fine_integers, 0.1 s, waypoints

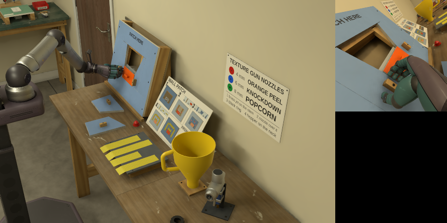R 696 257 178, 99 -2 -16, -1 -100 8, 40, tips 15 16 124, 21 72 125, 4 70 125, -12 72 121, -27 73 109. Base. Camera -215 -1934 1334, 42 74 -53, 87 -49 1
69629,25686,17799,23426,714,19881,3957,1530,1646,12356,2083,7157,12527,403,7048,12497,-1225,7178,12145,-2710,7343,10890,0,0,0

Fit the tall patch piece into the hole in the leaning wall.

67396,25804,18799,23422,713,19883,3138,1528,2309,12410,2109,7011,12515,406,7107,12529,-1225,6979,12145,-2707,7183,10883,-9,-2,-1
